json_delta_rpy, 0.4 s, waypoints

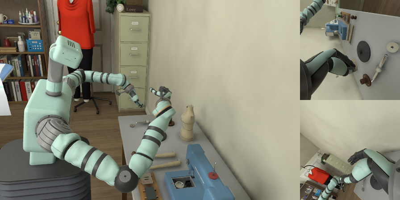R 512 -32 410, -40 91 10, 90 41 -16, 46, tips 13 10 104, 18 69 105, 4 69 105. L 516 323 142, 63 8 -77, -13 99 0, 0, tips 12 -36 104, 18 -44 105, 4 -42 105. Base. Camera 231 -1056 860, 22 88 -43, 98 -21 6

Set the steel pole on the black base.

{"right": {"position": {"x": -0.2, "y": 0.0, "z": 0.1}, "rotation": {"roll": 0.1, "pitch": 0.0, "yaw": 0.0}, "thumb": {"thumb_x": -0.5, "thumb_y": 0.1, "thumb_z": -0.4}, "index": {"index_x": 0.0, "index_y": 0.1, "index_z": 0.0}, "middle": {"middle_x": 0.0, "middle_y": -0.1, "middle_z": 0.5}}, "left": {"position": {"x": -0.1, "y": 0.8, "z": -52.7}, "rotation": {"roll": 0.2, "pitch": 0.1, "yaw": 0.0}, "grip": 0.31, "thumb": {"thumb_x": 0.0, "thumb_y": 19.2, "thumb_z": 1.1}, "index": {"index_x": 0.5, "index_y": -18.3, "index_z": 0.7}, "middle": {"middle_x": 0.0, "middle_y": -18.4, "middle_z": 1.1}}, "base": {"forward": 0.0, "left": 0.1, "turn_left": 0.0}}
